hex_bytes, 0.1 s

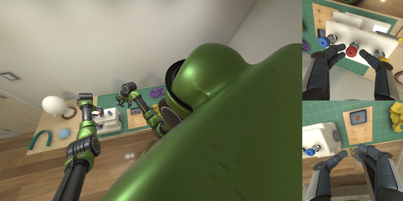R -212 740 406, 0 100 0, 99 0 13, 27, tips 0 -22 145, 12 22 147, -12 22 146. L -441 791 355, 23 97 9, -90 25 -35, 33, tips 0 25 146, 12 -25 146, -12 -25 147. Base. Camera 1832, 0 85 53, 100 0 0

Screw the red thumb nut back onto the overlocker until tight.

800800800800800800C888008008008008008008008008007FC7FF804800800800C128007E1800800823800800834800800800800
